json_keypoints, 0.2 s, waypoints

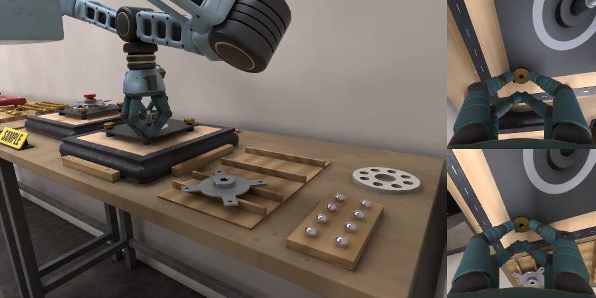R 272 -115 86, 0 0 -100, 95 -30 0, 18, tips 18 -16 130, 19 17 131, -19 6 127, -19 -5 127. L 427 64 85, 0 0 -100, -99 17 0, 18, tips 19 16 130, 19 -18 131, -19 -5 126, -19 5 126. Base. Camera -182 -669 255, 76 58 -30, 60 -80 -3
{"right": {"points": [272.2, -114.3, 206.1, 254.2, -109.1, 86.0, 290.0, -120.3, 86.1], "thumb": [18.2, -16.3, 130.4], "index": [18.6, 17.5, 130.5], "middle": [-18.6, 5.6, 126.9], "ring": [-18.6, -5.0, 126.8]}, "left": {"points": [426.9, 64.2, 204.9, 408.1, 67.5, 84.9, 445.3, 61.1, 84.8], "thumb": [19.1, 16.4, 130.4], "index": [18.6, -17.6, 130.7], "middle": [-18.6, -5.4, 126.2], "ring": [-18.6, 5.2, 126.1]}, "base": [0.0, 0.0, 0.000]}

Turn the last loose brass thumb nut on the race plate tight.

{"right": {"points": [264.0, -108.2, 205.7, 256.3, -99.7, 85.7, 271.2, -117.2, 85.7], "thumb": [18.5, 3.1, 122.2], "index": [17.6, -11.5, 115.5], "middle": [-18.6, -10.4, 116.9], "ring": [-18.6, 11.0, 116.8]}, "left": {"points": [436.9, 59.0, 205.4, 428.4, 67.3, 85.4, 445.2, 51.2, 85.4], "thumb": [19.0, -3.5, 121.5], "index": [18.6, 12.0, 114.8], "middle": [-18.6, 10.4, 117.3], "ring": [-18.6, -10.5, 117.2]}}
